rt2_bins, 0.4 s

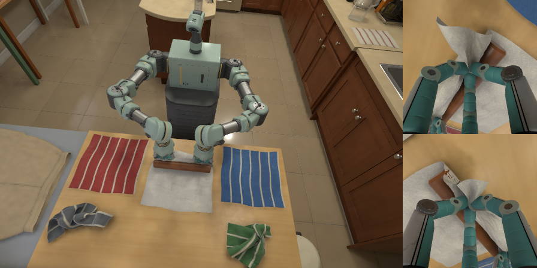R 550 -86 923, -8 0 -100, -50 86 4, 4, tips 0 -11 143, 8 5 143, -8 5 143. L 551 92 924, -8 0 -100, 50 87 -4, 2, tips 0 10 143, 8 -5 143, -7 -4 143. Base. Camera 1054 59 1848, -58 2 -82, -7 99 7

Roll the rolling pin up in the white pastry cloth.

0 144 128 127 129 136 128 236 128 128 128 128 128 128 128 128 128 143 128 127 129 136 128 232 128 128 128 128 128 128 128 128 128 128 128 128
